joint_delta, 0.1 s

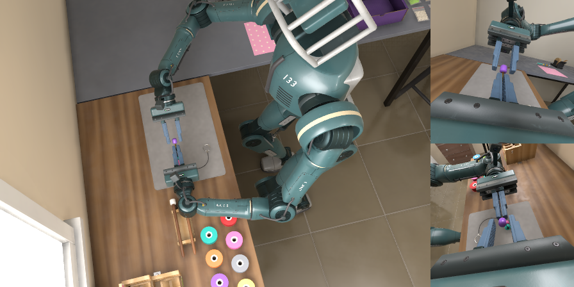R joints 63 34 -73 92 -77 50 -47, 484 16 116, 2 80 -60, 100 -2 1, 30. L joints 27 20 -23 75 -66 76 -86, 485 48 99, -2 -100 -3, -100 2 -1, 3. Torso joints 365. Base. Camera 442 662 1444, -6 -41 -91, -97 24 -4

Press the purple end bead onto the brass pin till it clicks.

R506528513518516517496520 L500500500501500500500497
